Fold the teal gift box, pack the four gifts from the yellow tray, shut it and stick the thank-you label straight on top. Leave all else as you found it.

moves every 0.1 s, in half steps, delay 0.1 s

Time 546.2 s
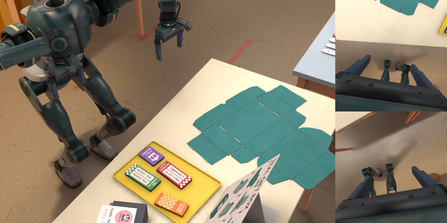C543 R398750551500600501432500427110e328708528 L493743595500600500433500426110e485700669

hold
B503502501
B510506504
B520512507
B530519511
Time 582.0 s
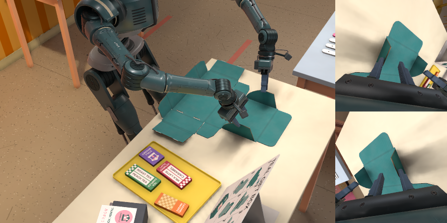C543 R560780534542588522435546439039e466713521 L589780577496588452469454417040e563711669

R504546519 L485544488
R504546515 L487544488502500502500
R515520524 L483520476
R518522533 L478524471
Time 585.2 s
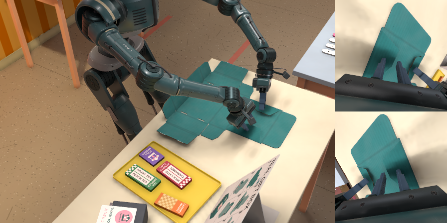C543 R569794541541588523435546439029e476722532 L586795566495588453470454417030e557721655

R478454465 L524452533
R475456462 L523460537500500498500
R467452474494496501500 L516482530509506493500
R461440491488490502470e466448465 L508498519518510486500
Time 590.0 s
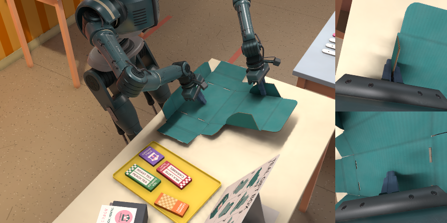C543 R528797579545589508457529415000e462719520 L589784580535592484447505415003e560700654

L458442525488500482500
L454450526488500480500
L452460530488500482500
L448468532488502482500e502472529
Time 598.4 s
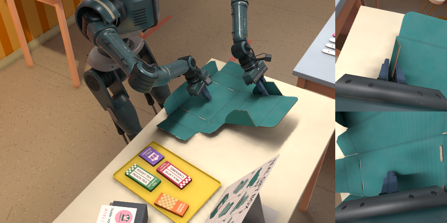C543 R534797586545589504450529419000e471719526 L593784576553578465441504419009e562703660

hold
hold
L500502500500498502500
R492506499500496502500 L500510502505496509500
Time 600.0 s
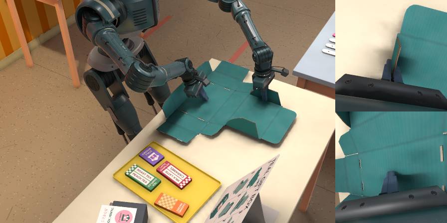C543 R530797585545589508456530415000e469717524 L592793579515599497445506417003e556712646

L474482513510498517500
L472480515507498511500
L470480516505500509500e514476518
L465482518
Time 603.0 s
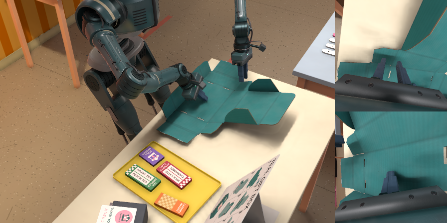C543 R530797585556582516465540415000e461721521 L572785603507595469449476417030e565701686

L529522538472498517500
L531536526478498511500
L529548510489498507500
L522550499
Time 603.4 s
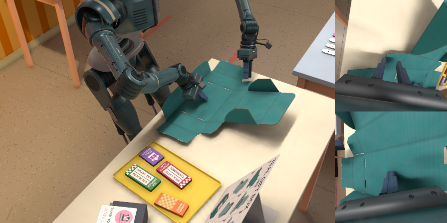C543 R530797585556581516466540415000e461721520 L578790610498587452454456423030e563708702

L510532487
L496512483e505500478
L488492484
L481478488
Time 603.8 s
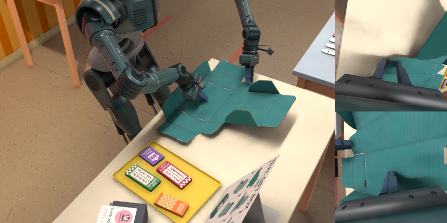C543 R530797585556581516466540415000e461721520 L579796608498587451454456423030e563712699

L477466493
L471458492
L466458485
L465462477
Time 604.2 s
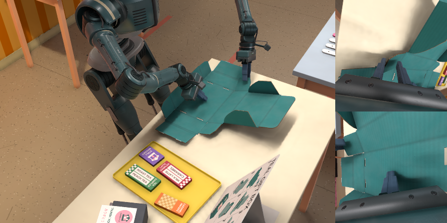C543 R530797585555582516465540415000e461721520 L575788607498588452454456422030e563708700

L466470469
L466478463e506486472
L467486455e507492461
L470494450498500500500e508494457
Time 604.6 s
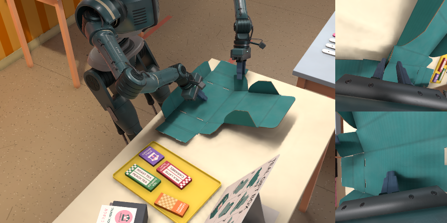C543 R530797585555582516465540415000e461720520 L567782600498587451454456423030e564705697

L479508447
L487518444
L493532449
L493540457
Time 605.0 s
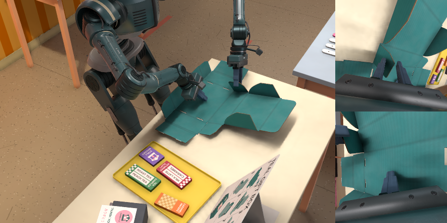C543 R530797585555582516465540415000e461721520 L563784589498587451454456423030e565705687

L498540469
L499534478
L500532486
L499530490
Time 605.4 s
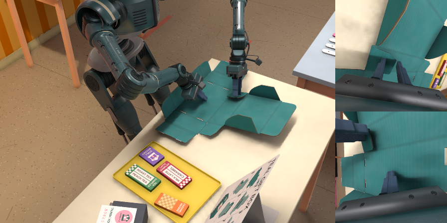C543 R530797585555582516465540415000e461721520 L562792583498587451454456423030e565710679

L499520496
L496510498
hold
hold
hold
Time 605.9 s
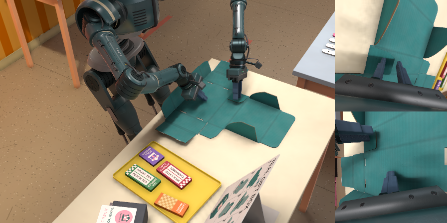C543 R530797585555582516465540415000e461721520 L563794583499587451454456423030e564712677

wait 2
L498500502
L500476512e502482514
L504450529e505464537
L514442546504500499500
L515456556511502495500
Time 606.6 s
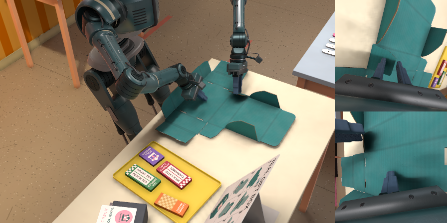C543 R530797585555582516466540415000e461721520 L563788586499587451454456423030e565709680

L513476542521504491500
L509496527530504488500
L508508517536504485500
L508510515536504485500e498474441
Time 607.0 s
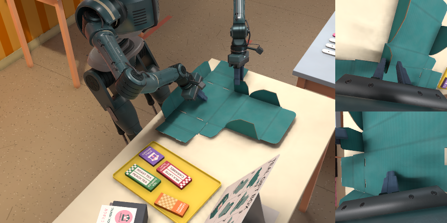C543 R530797585555582516466540415000e461721520 L565784595504594466450472418030e565702684

L508508513536504485500
L506508515532504486500
L505506509521502491500
hold
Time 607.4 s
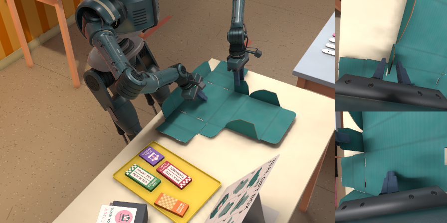C543 R530797585555582516466540415000e461721520 L567785598514598489445498416030e565698672

hold
L500500500
L500502498500500500486
R498516502500502502500 L507516495501502504500
R500520500 L513530490505502509500
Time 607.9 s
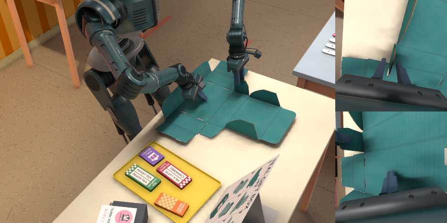C543 R530797585555582516466540415000e461721520 L567785598514599491446500416026e564697670

L516538488507502511500
L516534488507502509500
R498520500 L509524493
L504510497
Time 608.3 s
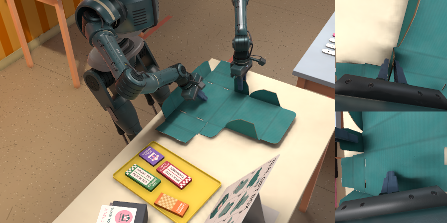C543 R530797585556582516465540415000e461721520 L570792596508600495444500417016e564703666

hold
L502500498500500500484
hold
hold
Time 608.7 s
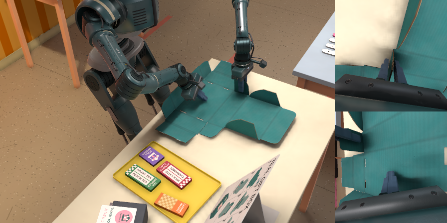C543 R530797585556581516465540415000e461721520 L570793595508600495444500417016e563704665

hold
hold
hold
L500500500498502500500
L496496503493500489500
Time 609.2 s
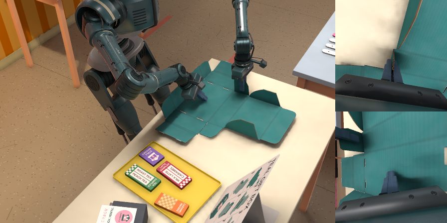C543 R530797585556581516465540415000e461721520 L570793595508600495444500417003e563704665

L491492507485500478500e505476521
L485490510481500473500e505472525
L480492514483502476500
L474494517485502478500
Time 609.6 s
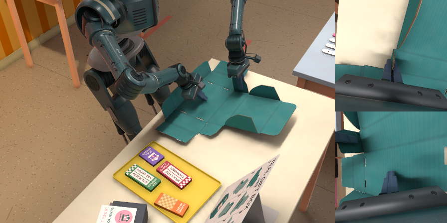C543 R530797585556581516465540415000e461721520 L569791596522596486445500417003e564700669

R500520498500502502500 L469496518486502482500
L465500520490502487500
L461506519493504493500
L461512519497504496500
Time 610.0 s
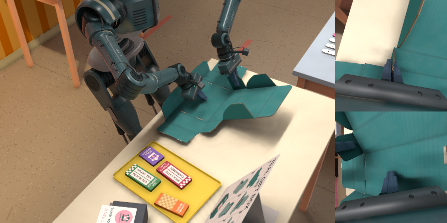C543 R529797585556581516465541416000e460721520 L565789600538589475446500416003e565700673

L459518519500504500500e500510500
L459524521502504502500e500512500
L461528519502504502500e500518500
L470526512e500516500
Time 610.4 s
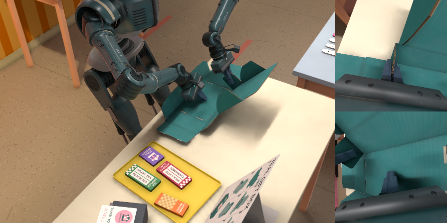C543 R529797585556581516465541416000e460721520 L559790603544586472446500416003e565702675

Le500506498
L488516502
hold
hold
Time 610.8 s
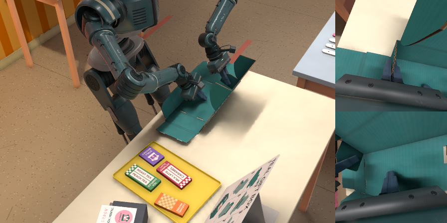C543 R529797585556581516465541416000e460721520 L557792605544585472446500416003e565703674

L487516504
L485520508
L483524510503500506500
R502514496 L482524512503500506500
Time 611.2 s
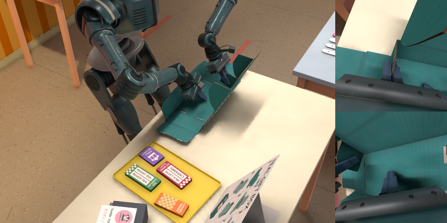C543 R529797585556581516465541416000e460721520 L556792605544585472446500416003e565704675

R503488492496502503500 L485520508
R501454490491504505500
R503418490490504503500
R503400492488502502500
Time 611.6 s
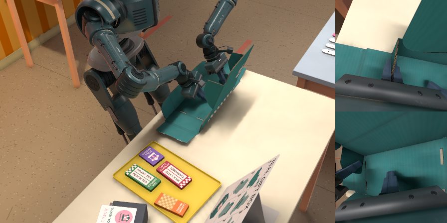C543 R529793584554583513463538415000e461718520 L554794606543585472446500416003e565705675

R510398485487504504500
R518402482485504504500
R538414473483506504500
R557426465481508506500e535430525
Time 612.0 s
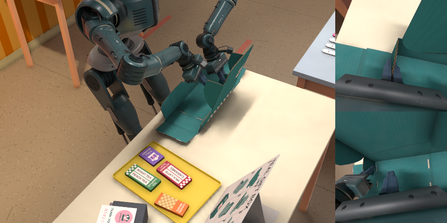C543 R531772581553585504460529413000e464703519 L554794606543586472446500416003e565705675

R570432459481510506500
R572438459481510504500
R572454455484508502500
R574474455488506502500
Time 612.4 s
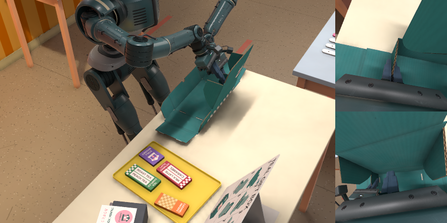C543 R544757574550586490454516413000e471690524 L554794606543586472445500416002e565705675

R572502455494504503500
R568528458501502506500
R560548459507500511500 L497516506
R555558463508500513500 L497518506503498504500
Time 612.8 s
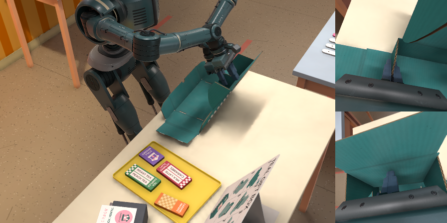C543 R559756565546587484451511414000e476690529 L554794606542586472445499416003e565705675

R547568468510500515500 L495522507505498505500
R538574473510500517500 L495524507505500507500
R525574481510502515500 L493526509
R515570490508502513500 L493528509507500507500
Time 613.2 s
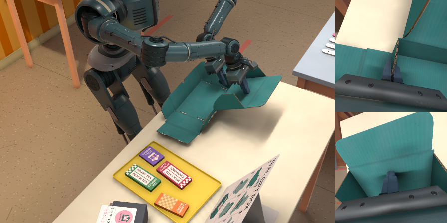C543 R568769559536593491450511414000e483700534 L553794606542586472446499416003e565705675

R507564495505500509500 L493530509507500507500
R502554496503500506500 L493528509507500509500
R500534498
L497524508
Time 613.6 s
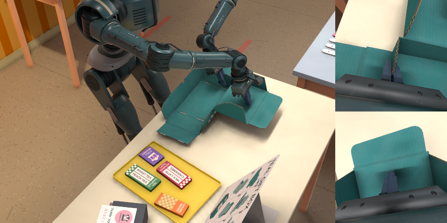C543 R570782557529596496449512415000e486708539 L553795607540588474446499416003e565706675

R502504500500500500500
hold
hold
R498470504497496496500
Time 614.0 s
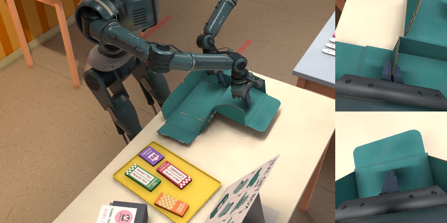C543 R570783557528596496448512415000e486709539 L552796607539588474446499416003e565706675

R493436509495494491500
R480414516492494487500 L499520506505500505500
R469416520492498485500 L497520506507498509500
R456422527492500485500 L497522506509498511500
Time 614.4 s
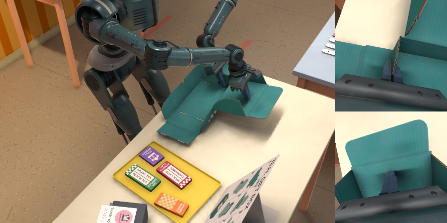C543 R568772559534594493452511413000e483702535 L552796607539588474446500416003e565706675

R443432533494500487500 L495522505509498511500
R427446535499498490500 L496522503507498511500
R415458533507496495500e446464463 L496522503507498511500
R404472526512494498500 L496522503507498511500
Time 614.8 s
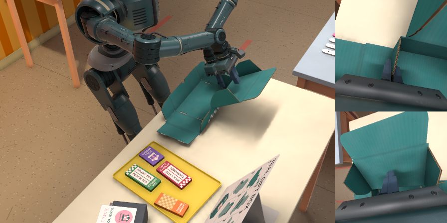C543 R556757566544589490453512412000e475691527 L551797608535591478447500415003e565706674

R399486517514494500500 L496522503507498511500
R402510497518494500500 L496522503509498511500e499500490
R408530478520492499500 L496522503507498511500e499498490
R414546461522492499500 L496524503507500509500e499504492
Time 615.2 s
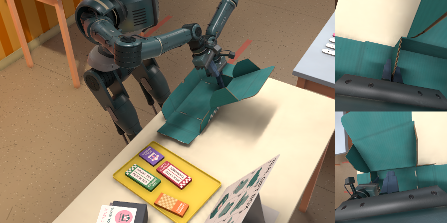C543 R536754569546589500457522412000e459689518 L551798608532593481448500414003e565706673

R421552454522492501500
R439558440524494505500
R457560428525494509500 L498522504503500506500
R476560418526496513500
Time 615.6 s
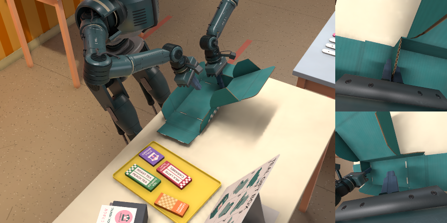C543 R519764560545588516462536415000e435698510 L550798608530594482449500414003e565705672

R491556414526496515500
R506554410522496519500
R515548411520498521500
R520540424518498518500
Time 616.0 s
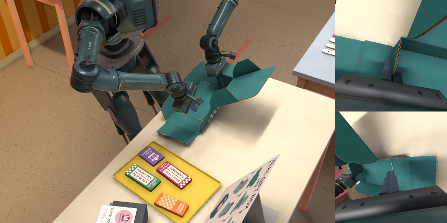C543 R516775542535587534460547421000e428704509 L550798608530594482449500414003e565705673

R518532438514500514500
R511520463507500509500e530508504
R506508485
hold
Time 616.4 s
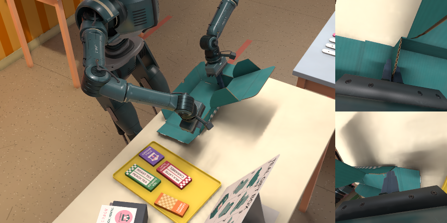C543 R519782530526586543455551426000e435708510 L550798608530594482449500414003e565705673

hold
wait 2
R502502498
R504502499
R504502499
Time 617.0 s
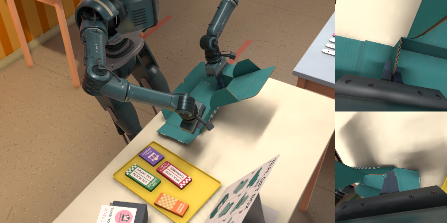C543 R519782529526587543455550426000e436708510 L550798608530594482449500414003e565705672

hold
hold
R524518519
R542532538
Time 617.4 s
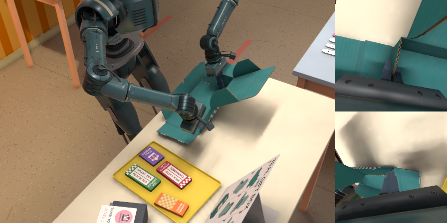C543 R520782529526587543455550426000e436708510 L550798608530594482449500414003e565705672

R528532548499500496500
R498522544495500491500
R470510543492500487500
R462502545488500482500
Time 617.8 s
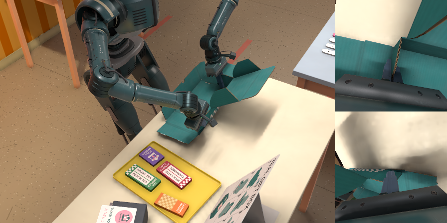C543 R523788539529587540457550425000e440710511 L550798608530594482449500414003e565705672

R467498554487500478500e455480492
R480498562487500476500 L498522504
R496500562485500474500
R506500559483500474500
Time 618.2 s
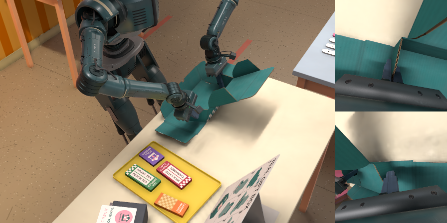C543 R517787550544584531465548420000e432707509 L550798608529594482448500415003e565705672

R523500557479500473500e505544505
R540500552477502473500e517564510
R554500537480504481500
R559500524485506492500
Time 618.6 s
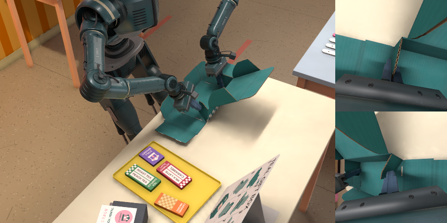C543 R522787561559579518472541413000e433714510 L550798608530594482448500415002e565705672

R555502509490506499500
R542504501494504501500
R527502497
hold
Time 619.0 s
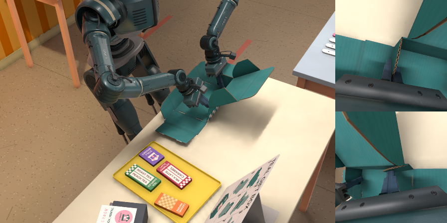C543 R532787563560579511470536412000e444719513 L550798608530594482448500414003e565705672

hold
hold
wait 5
R498502498
R471500494504498501500
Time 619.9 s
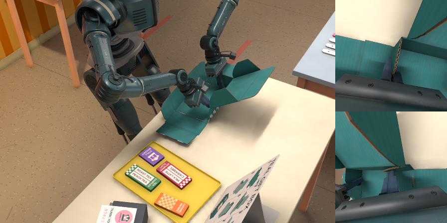C543 R533787563560579511470536411000e445719514 L550798607529594482449500414003e565705672

R439500488512494502500
R431500473519494510500
R439498458524494519500
R441486458525496523500
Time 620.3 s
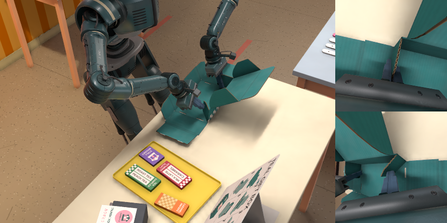C543 R523787560558580519471541413000e435715511 L550798607529594482449500414003e565705672

R433470469525498525500
R417454483523500527500
R406448496522500529500
R396458513525498527500
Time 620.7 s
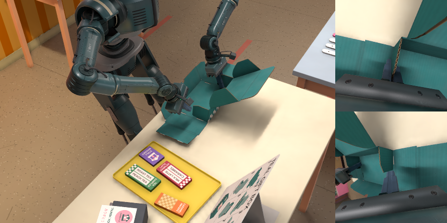C543 R508781554544583534465550421000e422705509 L550798607529594482449500414003e565705672

R391474528525498523500
R394490537524498519500
R402502540520498517500
R425514537515498510500
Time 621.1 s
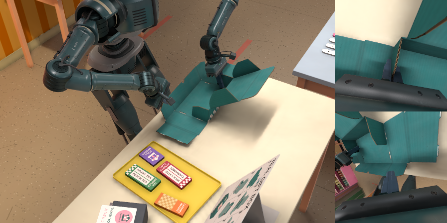C543 R486775559530582548457557430000e403704512 L550798607529594482449500414003e565705672

R450524532508500503500
R484534518497500490500
R507542507489500478500
R518548500485500474500
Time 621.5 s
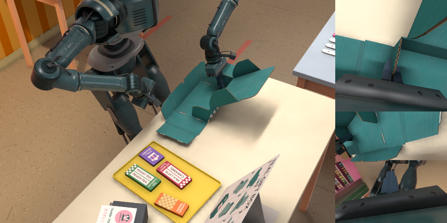C543 R475779565529580553456560433000e394705515 L550798607529594482449500414003e565705672

R520548501485500474500
R520548499485500472500
R522546499487500474500
R525540493492500483500
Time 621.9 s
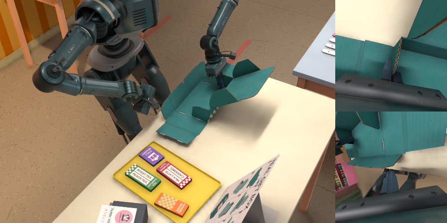C543 R479789565545578544468560427000e396707515 L550798607529594482449500414003e565705672

R530530488497500492500
R537514477498500498500
R544498471
R550486472498500502500
